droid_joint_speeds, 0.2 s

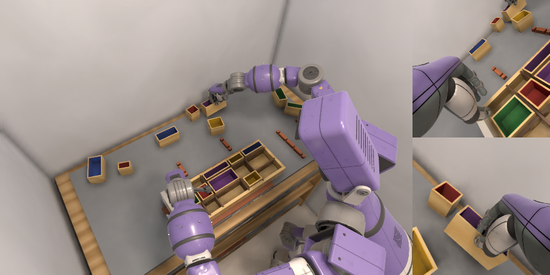R joints 132 50 -121 72 77 -45 49, 667 -375 93, -1 0 -100, 96 -28 0, 0, tips 17 44 121, 22 59 124, 4 56 122, -10 40 67. L joints 130 51 -96 98 95 -54 3, 570 140 185, 0 0 -100, -71 71 0, 20, tips 14 -29 124, 21 -66 126, 4 -62 126, -10 -40 66. Torso joints 391. Base. Camera 298 485 1104, 26 -52 -81, -90 -44 0

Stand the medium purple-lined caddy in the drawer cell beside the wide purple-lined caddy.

[0.37, 0.16, 0.10, 0.54, -0.17, -0.44, 0.27, 1.00, 0.000, 0.000, 0.000, 0.000, 0.000, 0.000, 0.000, 0.000, 0.000, 0.000, 0.000, 0.000, 0.00, 0.00, 0.00, 0.00, 0.00, 0.00, 0.00, 0.80, 0.000, 0.000, 0.000, 0.000, 0.000, 0.000, 0.000, 0.000, 0.000, 0.000, 0.000, 0.000, 0.000, 0.000, 0.000, 0.00]
